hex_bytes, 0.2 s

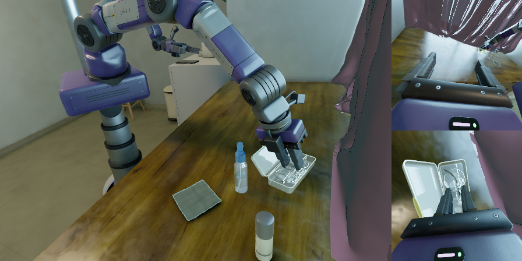R 201 356 472, 37 93 8, 69 -22 -69, 24. L -45 161 1173, 73 16 -66, -64 -18 -75, 94. Camera 1164, -5 45 89, 99 11 0

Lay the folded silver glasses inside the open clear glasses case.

7E77F584B800800800C35800800800800800800000
